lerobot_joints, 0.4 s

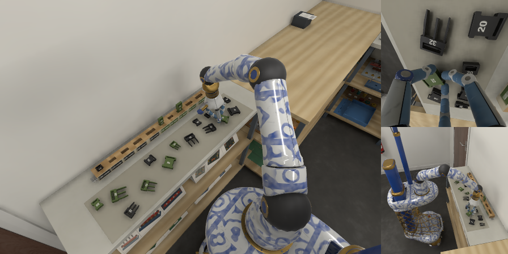R joints 45 53 24 81 -36 59 25, 500 -307 23, -16 -13 -98, 84 -54 -6, 26, tips 0 -28 147, 2 1 143, -28 18 148. Torso joints 507. Base. Camera 101 283 793, 45 -45 -77, -73 -69 -2
{"j1.pos": 44.8, "j2.pos": 52.7, "j3.pos": 24.1, "j4.pos": 80.5, "j5.pos": -35.6, "j6.pos": 59.3, "j7.pos": 24.8, "grip.pos": 18, "thumb_x.pos": 0.0, "thumb_y.pos": -27.7, "thumb_z.pos": 146.7, "index_x.pos": 1.6, "index_y.pos": 1.0, "index_z.pos": 142.8, "middle_x.pos": -28.0, "middle_y.pos": 17.7, "middle_z.pos": 147.6, "t1.pos": 507.1, "forward.pos": 0.0, "left.pos": 0.0, "turn_left.pos": 0.0}

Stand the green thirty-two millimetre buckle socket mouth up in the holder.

{"j1.pos": 48.9, "j2.pos": 38.9, "j3.pos": 24.2, "j4.pos": 99.3, "j5.pos": -36.9, "j6.pos": 30.8, "j7.pos": 34.5, "grip.pos": 8, "thumb_x.pos": 0.0, "thumb_y.pos": -21.8, "thumb_z.pos": 145.0, "index_x.pos": 1.4, "index_y.pos": 1.0, "index_z.pos": 142.0, "middle_x.pos": -22.6, "middle_y.pos": 10.7, "middle_z.pos": 145.6, "t1.pos": 507.0, "forward.pos": 0.0, "left.pos": 0.0, "turn_left.pos": 0.0}
